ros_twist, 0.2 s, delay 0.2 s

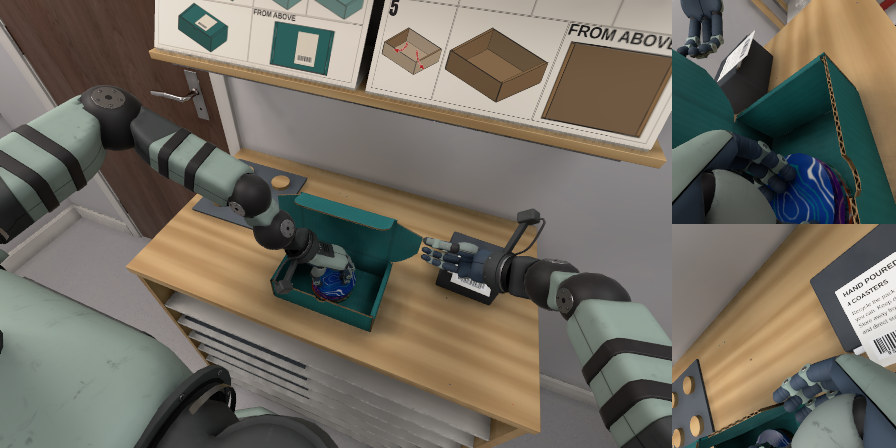R 492 -280 173, 8 99 -6, 54 -9 -84, 41, tips 13 14 104, 18 66 105, 3 69 105, -10 68 102. L 425 -116 43, 1 0 -100, -54 84 -1, 36, tips 13 -15 105, 17 -64 106, 3 -63 105, -11 -65 102. Base. Camera 80 -249 645, 62 23 -75, 37 -93 2

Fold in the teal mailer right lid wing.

right_twist: {linear: {x: 0.037, y: -0.019, z: -0.020}, angular: {x: -0.20, y: -0.67, z: 0.19}}
right_gripper: {position: 0.043}
right_thumb: {thumb_x: 0.000, thumb_y: 0.000, thumb_z: 0.000}
right_index: {index_x: 0.000, index_y: 0.000, index_z: 0.000}
right_middle: {middle_x: 0.000, middle_y: 0.000, middle_z: 0.000}
right_ring: {ring_x: 0.000, ring_y: 0.000, ring_z: 0.000}
left_twist: {linear: {x: 0.000, y: 0.000, z: 0.000}, angular: {x: 0.00, y: 0.00, z: 0.00}}
left_gripper: {position: 0.040}
left_thumb: {thumb_x: 0.000, thumb_y: 0.000, thumb_z: 0.000}
left_index: {index_x: 0.000, index_y: 0.000, index_z: 0.000}
left_middle: {middle_x: 0.000, middle_y: 0.000, middle_z: 0.000}
left_ring: {ring_x: 0.000, ring_y: 0.000, ring_z: 0.000}
cmd_vel: {linear: {x: 0.000, y: 0.000}, angular: {z: 0.00}}
